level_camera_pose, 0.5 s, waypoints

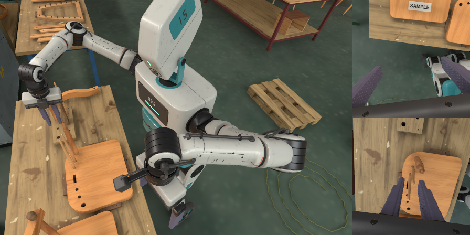R -465 767 624, -1 100 0, 93 1 38, 30. L 5 592 224, 0 100 0, -62 0 78, 128. Base. Camera 1111, 7 74 67, 100 -9 0
R384692406499600500593501538030 L501648306500600500438500578128 B500500500

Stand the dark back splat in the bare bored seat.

R366694449499600500593500538030
